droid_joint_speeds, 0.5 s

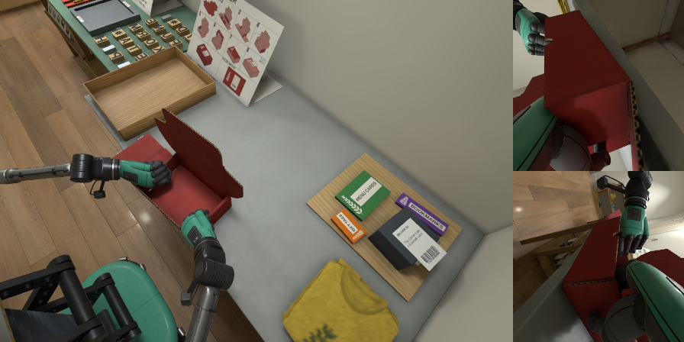R joints 33 45 -36 105 89 -52 -90, 504 -89 30, 53 28 -80, -25 95 16, 4, tips 13 33 122, 23 52 124, 6 52 124, -10 44 55, -22 42 51. L joints 5 38 -25 122 16 -29 -57, 520 128 43, 90 16 -40, -17 98 -1, 0, tips 18 -36 107, 19 -50 108, 6 -45 62, -10 -43 56, -22 -42 51. Torso joints 228. Base. Camera 422 -355 734, 37 37 -85, 76 -65 4

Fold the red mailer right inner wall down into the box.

[0.00, 0.00, 0.00, 0.00, 0.00, 0.00, 0.00, 1.00, 0.000, 0.000, 0.000, 0.000, 0.000, 0.000, 0.000, 0.000, 0.000, 0.000, 0.000, 0.000, 0.000, 0.000, 0.000, -0.09, -0.23, 0.09, 0.05, -0.26, -0.20, 0.09, 0.99, 0.000, 0.000, 0.000, 0.000, 0.000, 0.000, 0.000, 0.000, 0.000, 0.000, 0.000, 0.000, 0.000, 0.000, 0.000, 0.000, 0.000, 0.000, 0.000]
